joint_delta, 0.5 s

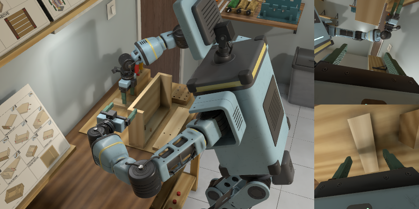R joints 117 22 -115 70 -77 69 -135, 601 -171 73, 0 0 -100, -1 -100 0, 83. L joints 88 69 -75 106 -7 55 83, 449 185 280, -3 -100 -1, 100 -3 0, 99. Torso joints 438. Base. Camera -193 1407 1281, 30 -76 -58, -93 -37 0

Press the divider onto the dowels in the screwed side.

R450462480418500459467500 L502502501502500499502500 T499 B500500500
